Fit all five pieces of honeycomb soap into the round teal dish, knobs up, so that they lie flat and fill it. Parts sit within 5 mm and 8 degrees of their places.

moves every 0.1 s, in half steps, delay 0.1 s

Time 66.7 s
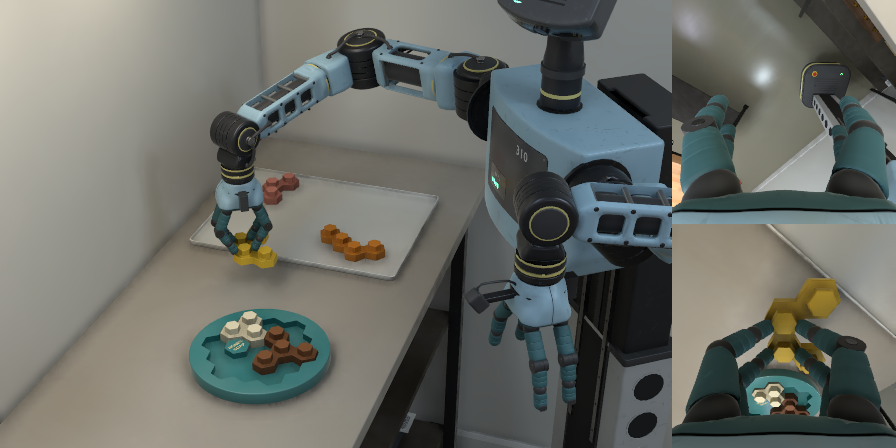C531 R451771688500600500595500531020t518482630i519519630m481519631r481481631e509701738 L555714523500600500471500596112t519566631i519434631m481434631r481566631e631669527

R499498357498434500500
R499498357498436500500
R499498359500436500500
R499498359500434500500
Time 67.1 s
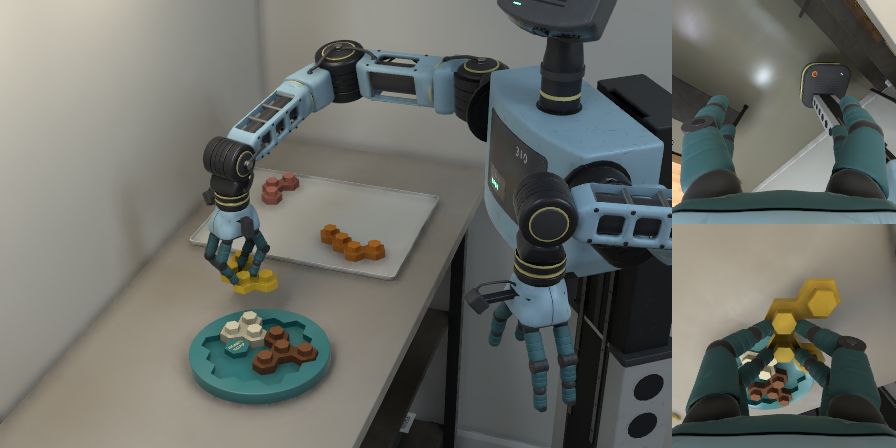C531 R450771664500600500577499564020t518482630i519519630m481519631r481481631e499701724 L555714522500600500471500596112t519566631i519434631m481434631r481566631e631669527

R501498359498434500500
R502500363498438500500
R501502375498442502500
R501504394498450502500
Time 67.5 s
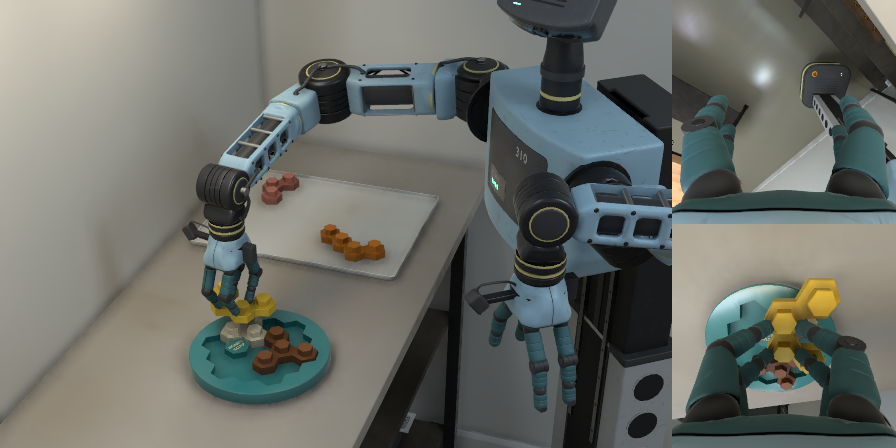C531 R450771640501600501548499588020t518482630i519519630m481519631r481481631e492702706 L555714522500600500471500596112t519566631i519434631m481434631r481566631e631669527

R500508416498460502500
R500512438498470500500
R502514458498480500500
R502512476498488500500
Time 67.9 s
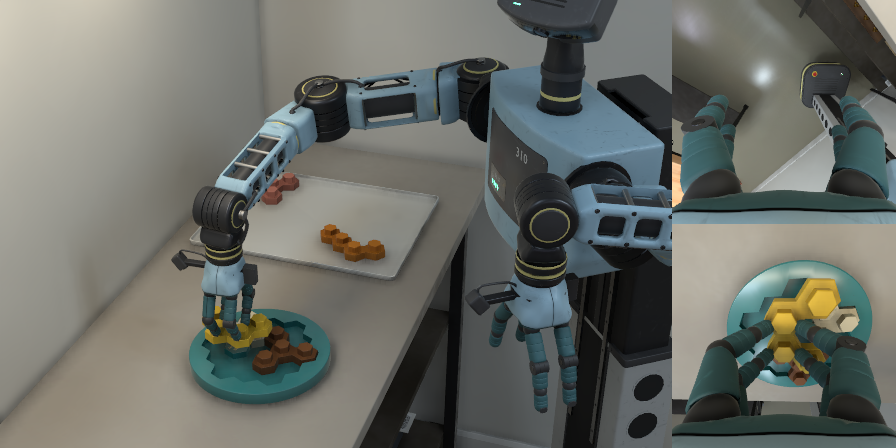C531 R450773626501600500527499596020t518482630i519519630m481519631r481481631e490704691 L555714522500600500471500596112t519566631i519434631m481434631r481566631e631669527

R501510490
R502506498500498502500
hold
hold
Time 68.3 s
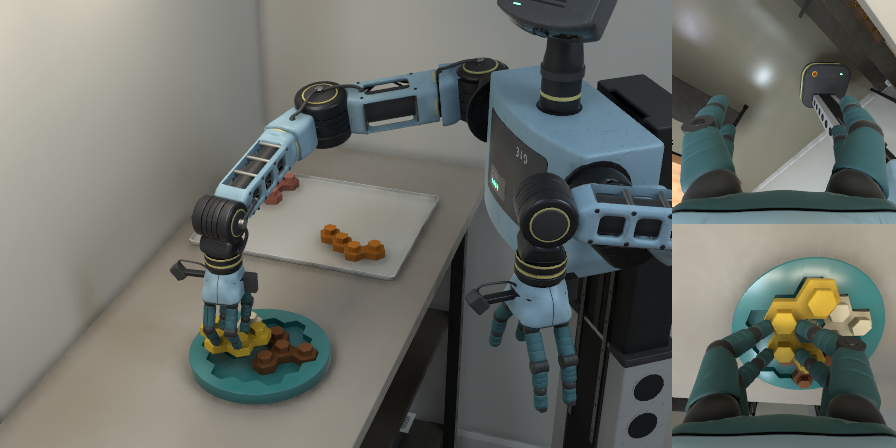C531 R450774623500600500523500597020t518482630i519519630m481519631r481481631e490705687 L555714522500600500471500596112t519566631i519434631m481434631r481566631e631669527

R500498502
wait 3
R502502504
R504508504500498500500
R504512504
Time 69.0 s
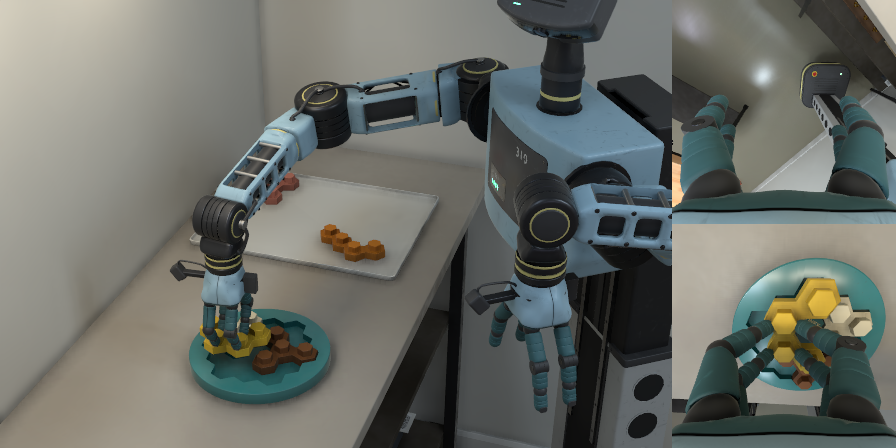C531 R450775623500600500523500597020t518482630i519519630m481519631r481481631e490705687 L555714522500600500471500596112t519566631i519434631m481434631r481566631e631669527

R504514502
R502512502500498500500
R502512502
R502512502
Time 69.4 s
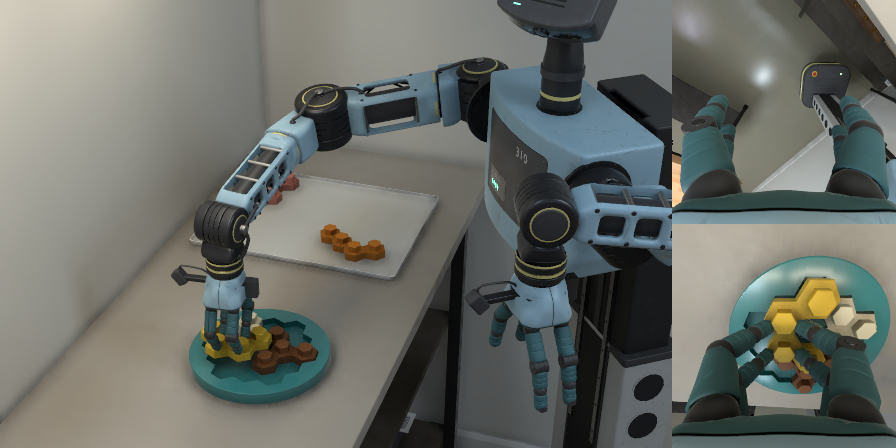C531 R450777623500600500522500597020t518482630i519519630m481519631r481481631e491706687 L555714522500600500471500596112t519566631i519434631m481434631r481566631e631669527

R502512504
R502512504
R502512502
R502516502
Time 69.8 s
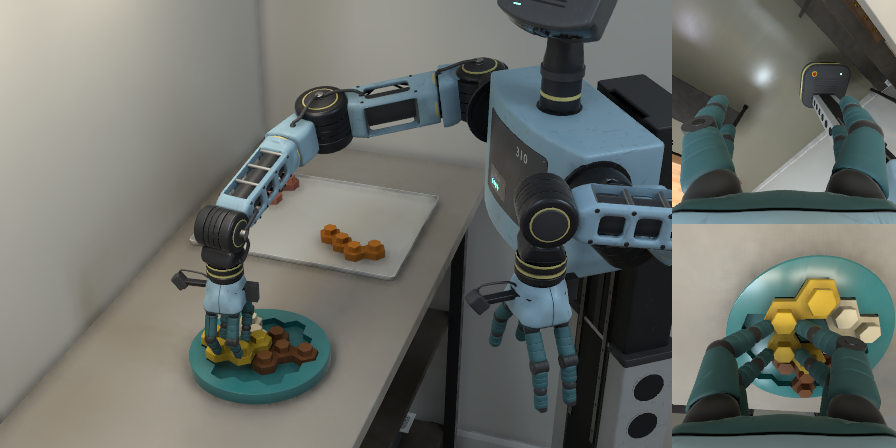C531 R450779623500600500522500598020t518482631i519519630m481519631r481481631e491707686 L555714522500600500471500596112t519566631i519434631m481434631r481566631e631669527

R502498502
hold
hold
hold
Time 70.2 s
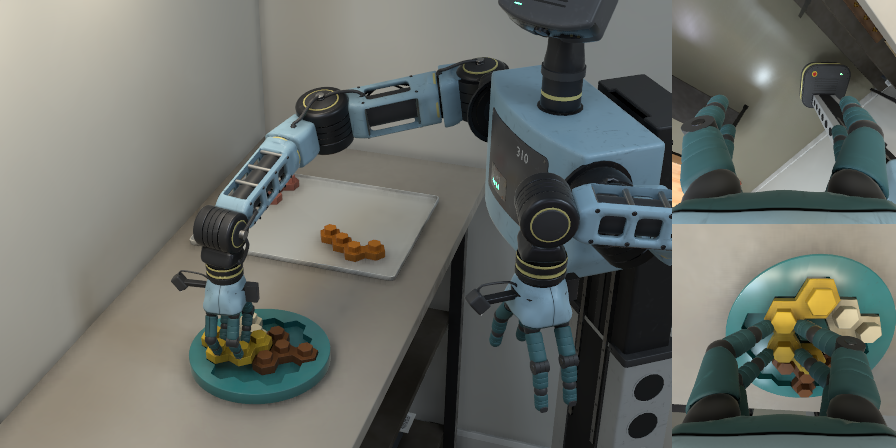C531 R451779623501600501522499598019t518482631i519518630m481519631r481481631e491708686 L555714522500600500471500596112t519566631i519434631m481434631r481566631e631669527

hold
Ri501490497m501487496r501514495
R502498504
R502496504498500502500
